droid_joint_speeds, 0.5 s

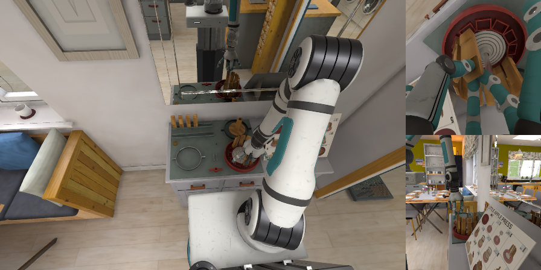R joints 19 36 134 40 3 -58, 421 -114 172, 13 -1 -99, 99 -2 13, 6, tips 0 -11 146, 89 -29 145, 6 9 146, -6 9 144, -99 -32 140. Torso joints 929. Base. Camera 14 179 1017, 55 -5 -83, -9 -100 0

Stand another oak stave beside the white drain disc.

[0.00, 0.02, -0.02, -0.10, 0.01, 0.10, 0.93, 0.000, 0.000, 0.000, 0.000, 0.000, 0.000, 0.002, -0.001, 0.001, -0.002, 0.000, 0.000, 0.000, 0.000, 0.000, 0.000, 0.000, 0.000, 0.000]
